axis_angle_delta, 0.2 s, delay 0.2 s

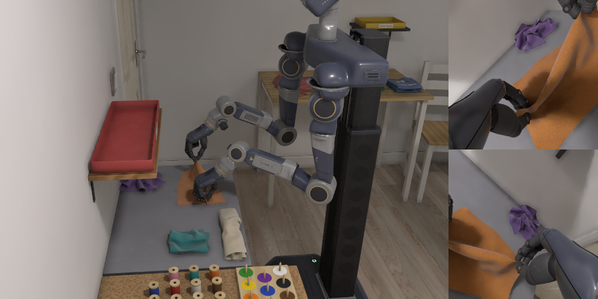R 468 -133 91, 4 0 -100, 99 10 4, 0, tips 16 42 123, 24 55 125, 6 53 124, -10 43 56, -22 42 51. L 445 55 18, 3 -1 -100, -99 15 -3, 0, tips 17 -41 122, 24 -55 125, 7 -55 124, -10 -43 56, -22 -42 51. Base. Camera 524 1514 942, -9 -89 -44, -100 10 0

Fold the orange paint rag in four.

right position: 0.0 0.0 0.0; thumb: 0.1 1.4 -0.6; index: -0.2 -1.0 -0.4; middle: 0.0 -0.8 -0.4; ring: 0.0 0.0 0.0; little: 0.1 0.0 0.1
left position: 0.6 0.2 2.2; thumb: 0.1 -1.8 -0.8; index: -0.3 1.2 -0.5; middle: -0.2 1.0 -0.4; ring: 0.0 0.0 0.0; little: 0.1 0.1 0.1
base: 0.0 0.0 0.0
